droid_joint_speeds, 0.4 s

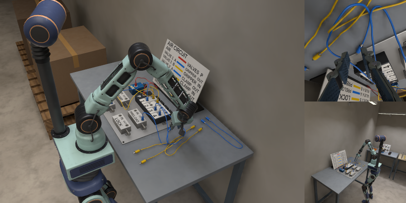R joints 12 36 -9 112 54 49 45, 497 -7 76, 14 51 -85, -96 28 1, 28. Torso joints 414. Base. Camera -199 -984 1161, 39 69 -61, 88 -48 1

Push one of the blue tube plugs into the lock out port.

[0.02, 0.02, 0.02, 0.01, 0.04, -0.03, -0.04, 0.80, 0.000, 0.000, 0.000, 0.000]
